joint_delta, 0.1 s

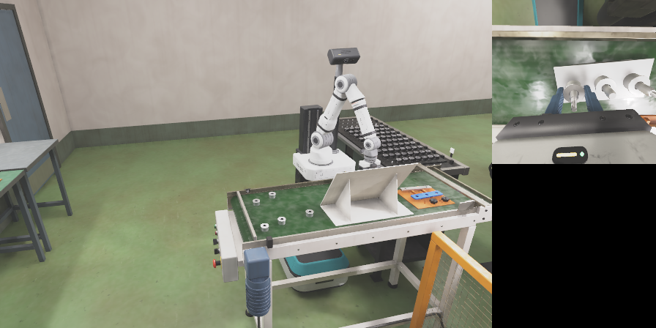R joints -24 17 134 0 29 18, 396 147 46, 0 0 -100, -10 99 0, 38. Torso joints 580. Base. Camera 1935 -857 932, -90 17 -41, 20 98 -3

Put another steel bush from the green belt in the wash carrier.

R500514504500481500489 B500500500
